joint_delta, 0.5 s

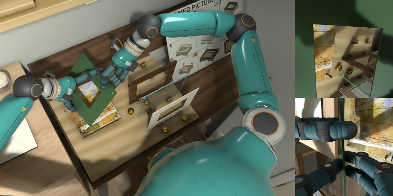R joints 110 60 -69 106 119 -56 150, 464 33 1007, -7 67 -74, 7 -74 -67, 0, tips 0 -8 144, 12 6 146, -12 6 146. L joints 91 73 -59 108 -65 55 -34, 508 82 953, 7 -69 -72, 10 -72 69, 126, tips 0 90 136, 12 -87 139, -12 -87 138. Torso joints 406. Base. Camera 63 218 1728, 36 -34 -87, -54 -83 10

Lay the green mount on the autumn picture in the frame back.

R502500499501497500502503t500496500i500504500m500504500 L501499499500499501502500t500495503i500504502m500504502 B500500500
